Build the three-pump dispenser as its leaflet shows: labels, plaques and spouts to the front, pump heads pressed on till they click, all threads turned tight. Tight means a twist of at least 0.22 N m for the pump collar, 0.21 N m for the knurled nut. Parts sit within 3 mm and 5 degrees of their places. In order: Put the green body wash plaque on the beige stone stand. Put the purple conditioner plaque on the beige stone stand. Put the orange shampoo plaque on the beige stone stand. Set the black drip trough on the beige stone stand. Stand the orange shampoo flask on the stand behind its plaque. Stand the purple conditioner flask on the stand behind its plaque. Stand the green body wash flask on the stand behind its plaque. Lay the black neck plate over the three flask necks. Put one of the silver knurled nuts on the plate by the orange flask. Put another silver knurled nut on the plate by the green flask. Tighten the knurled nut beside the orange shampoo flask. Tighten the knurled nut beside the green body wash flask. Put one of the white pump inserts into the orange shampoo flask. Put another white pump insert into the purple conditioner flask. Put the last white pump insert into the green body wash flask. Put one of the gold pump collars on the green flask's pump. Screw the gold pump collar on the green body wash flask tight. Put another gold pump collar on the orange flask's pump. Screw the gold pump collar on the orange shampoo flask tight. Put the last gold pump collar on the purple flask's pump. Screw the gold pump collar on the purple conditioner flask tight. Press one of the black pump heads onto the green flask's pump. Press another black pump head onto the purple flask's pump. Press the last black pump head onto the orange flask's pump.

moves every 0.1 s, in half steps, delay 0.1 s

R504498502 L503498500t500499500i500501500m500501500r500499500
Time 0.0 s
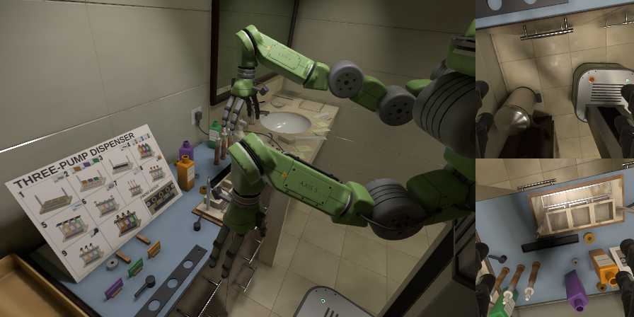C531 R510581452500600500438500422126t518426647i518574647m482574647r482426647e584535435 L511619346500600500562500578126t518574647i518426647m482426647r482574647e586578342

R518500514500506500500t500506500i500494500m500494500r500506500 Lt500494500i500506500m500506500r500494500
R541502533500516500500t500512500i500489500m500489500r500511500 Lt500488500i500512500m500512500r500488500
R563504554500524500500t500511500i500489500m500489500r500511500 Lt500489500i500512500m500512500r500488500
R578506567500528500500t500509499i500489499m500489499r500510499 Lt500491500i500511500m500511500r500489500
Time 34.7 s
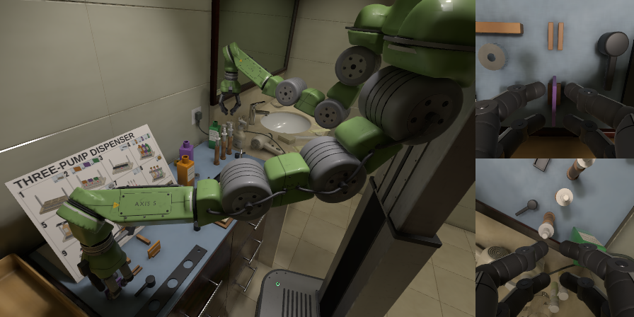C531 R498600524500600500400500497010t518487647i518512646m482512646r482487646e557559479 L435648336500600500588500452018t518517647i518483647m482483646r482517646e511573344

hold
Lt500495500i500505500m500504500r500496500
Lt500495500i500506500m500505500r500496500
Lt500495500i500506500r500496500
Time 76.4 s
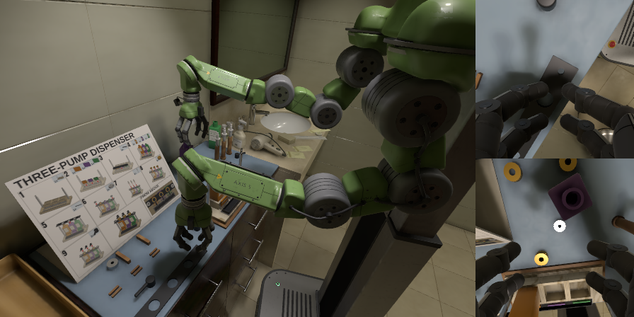C531 R463607464501600500551500586065t518459647i518540646m482541646r482459646e541553454 L481639364500600501600500497012t518514646i518486647m482486646r482514647e557585354

R459534562500438503500
R477546537501454504500
R492534515501474504500
hold
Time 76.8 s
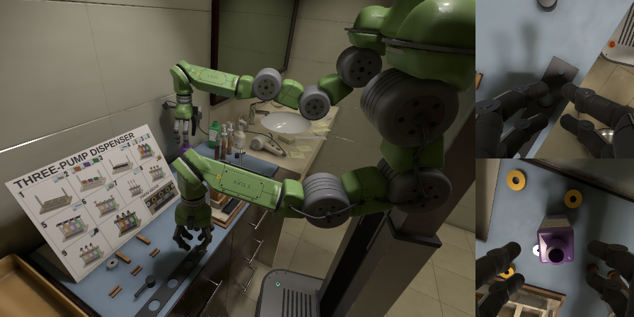C531 R455614475501600500514500599065t518459647i518540646m482541646r482459646e531550461 L481639364500600500600500497012t518514646i518486647m482486646r482514647e557585354

hold
hold
hold
hold
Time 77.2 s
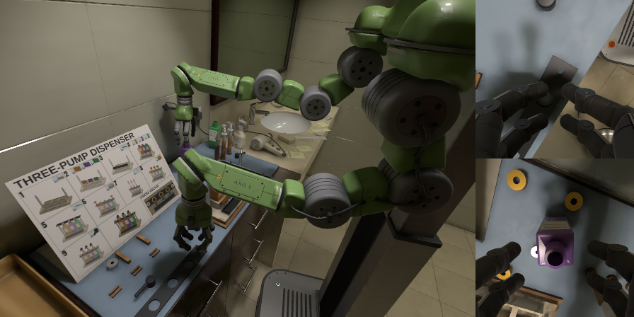C531 R455615475500600500510500600065t518459647i518540646m482541646r482459646e531551461 L481639364500600501600500497012t518514646i518486647m482486646r482514647e557585354

R501498501500532500500
R503498500500566500500
R503496500500586500500
R504498499500594500500
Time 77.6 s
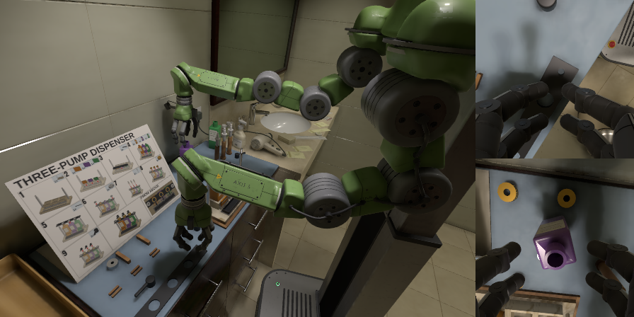C531 R455615476500600500541500591065t518459647i518540646m482541646r482459646e531552461 L481639364500600501600500497012t518514646i518486647m482486646r482514647e557585354

R503496500500598500500
R503498500500600500500
R503496500500600500500
R504498499500600500500
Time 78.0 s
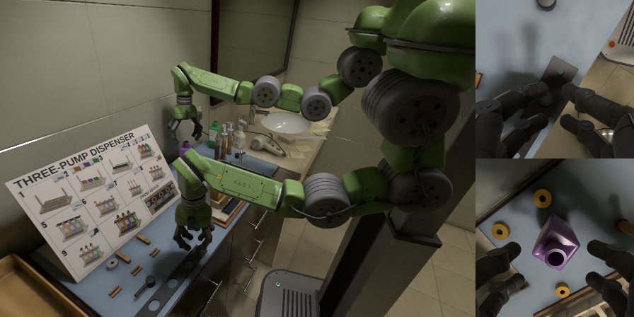C531 R455615476500600500588500548065t518459647i518540646m482541646r482459646e531556461 L481639364500600501600500497012t518514646i518486647m482486646r482514647e557585354

R503498500501600499500
R501498499500598500500
R501496499500598500500
R504498499500600500500
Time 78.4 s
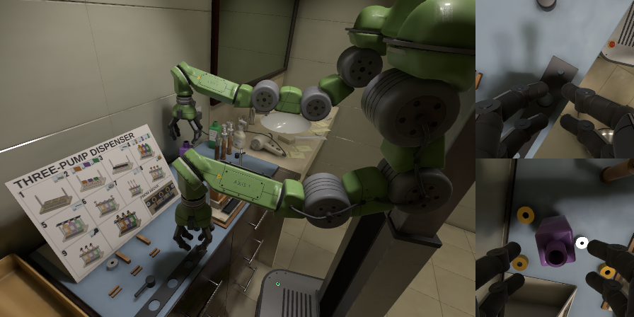C531 R455615476500600500594500467065t518459647i518540646m482541646r482459646e531560461 L481639364500600501600500497012t518514646i518486647m482486646r482514647e557585354

R503498500500600500500
R503498500500600500500
R503496500500600500500
R503498500500600500500
